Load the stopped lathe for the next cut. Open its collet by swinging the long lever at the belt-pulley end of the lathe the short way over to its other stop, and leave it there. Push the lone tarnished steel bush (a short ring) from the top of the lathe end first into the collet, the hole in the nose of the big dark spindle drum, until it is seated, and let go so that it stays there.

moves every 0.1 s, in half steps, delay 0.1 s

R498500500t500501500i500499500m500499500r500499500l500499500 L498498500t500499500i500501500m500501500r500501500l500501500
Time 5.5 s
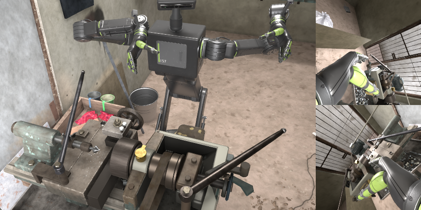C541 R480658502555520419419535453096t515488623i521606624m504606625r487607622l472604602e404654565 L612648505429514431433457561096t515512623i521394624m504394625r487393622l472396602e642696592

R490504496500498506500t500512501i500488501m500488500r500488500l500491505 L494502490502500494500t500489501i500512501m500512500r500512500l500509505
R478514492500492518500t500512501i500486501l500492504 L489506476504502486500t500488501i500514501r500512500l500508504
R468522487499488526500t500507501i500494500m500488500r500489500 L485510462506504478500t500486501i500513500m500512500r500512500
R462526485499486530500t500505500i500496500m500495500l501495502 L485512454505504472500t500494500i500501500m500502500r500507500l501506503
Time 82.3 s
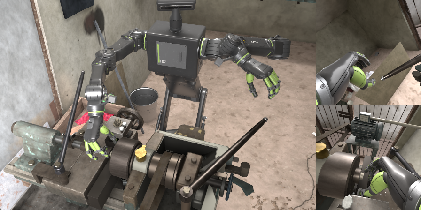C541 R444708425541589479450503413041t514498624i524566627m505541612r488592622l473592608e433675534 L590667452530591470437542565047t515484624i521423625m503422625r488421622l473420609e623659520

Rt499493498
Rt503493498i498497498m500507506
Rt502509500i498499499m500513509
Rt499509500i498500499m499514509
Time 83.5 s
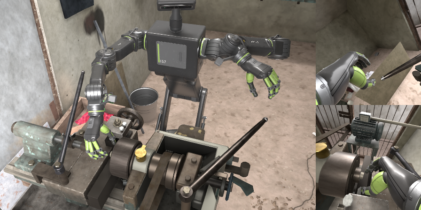C541 R444708425541589479450502413048t511507624i521564625m504576625r488592622l473592608e433675534 L590667452530591470437542565047t515484624i521423625m503422625r488421622l473420609e623659520

hold
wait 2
Rt504508500
Rt504525500
Rt501521501
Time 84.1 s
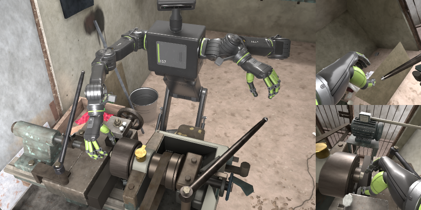C541 R444708425541589479450502413047t512509624i521564625m504578625r488592622l473592608e433675534 L590667452529591470437542565047t515484624i521423625m503422625r488421622l473420609e623659520

Rt501520500
Rt500512500
hold
hold
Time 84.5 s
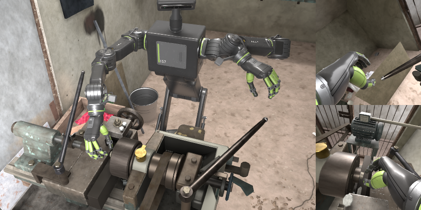C541 R444707425541589479450502413021t515535625i521564625m504578625r488592622l473592608e433675534 L590667452529591470437542565047t515484624i521423625m503422625r488421622l473420609e623659520

hold
hold
R498500506
R498504506
R500506504
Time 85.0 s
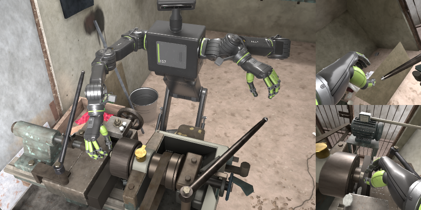C541 R444708426541589479450502413018t515538625i521564625m504578625r488592622l473592608e433675534 L591667452529591470437542565047t515484624i521423625m503422625r488421622l473420609e623659520

R500506504
R502506504
R500504504
R502502502
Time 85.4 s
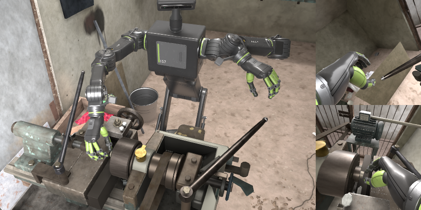C541 R444709426541589479450502413018t515538625i521564625m504578625r488592622l473592608e432676534 L591667452529591470437542565047t515484624i521423625m503422625r488421622l473420609e623659520

R504500502
R504498504
R502496504
R502496504
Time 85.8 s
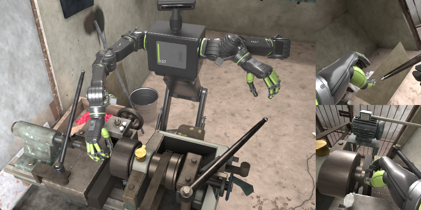C541 R445710425541589479450502413018t515538625i521564625m504578625r488592622l473592608e433676533 L591667452529591470437542565047t515484624i521423625m503422625r488421622l473420609e623659520

hold
R502498504
R504498502
hold
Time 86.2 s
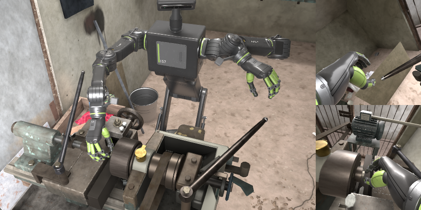C541 R445710425541589479450502413018t515538625i521564625m504578625r488592622l473592608e433676533 L591667452529591470437542565047t515484624i521423625m503422625r488421622l473420609e623659520

R502498504
R504498504
Ri500501501
R504498504t501500499i501501501
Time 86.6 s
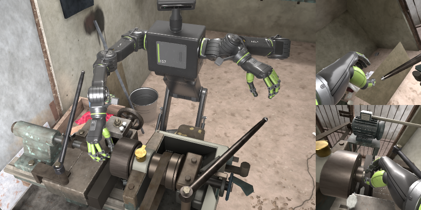C541 R446710425541589479450502413018t514538625i521564625m504578625r488592622l473592608e434676533 L590667452529591470437542565047t515484624i521423625m503422625r488421622l473420609e623659520

Rt502500498
hold
Rt503502498i501499500
Rt503506497i500499499
